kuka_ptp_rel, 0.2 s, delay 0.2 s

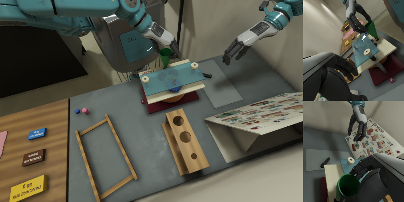R joints 143 28 -109 131 84 -47 86, 373 9 214, -10 18 -98, 87 50 0, 47, tips 15 16 124, 24 78 125, 6 77 125. L joints 113 45 -99 70 144 -79 -73, 544 208 202, -1 -17 -98, 8 98 -17, 46, tips 15 -16 124, 24 -77 126, 6 -77 125. Torso joints 262. Base. Camera 741 -244 603, -46 20 -87, 52 85 -8

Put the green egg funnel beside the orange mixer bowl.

R: PTP_REL {A1 -0.40, A2 0.42, A3 -0.20, A4 -0.03, A5 0.11, A6 0.32, A7 -0.73}
R: GRIP(32.1)
L: GRIP(46.2)
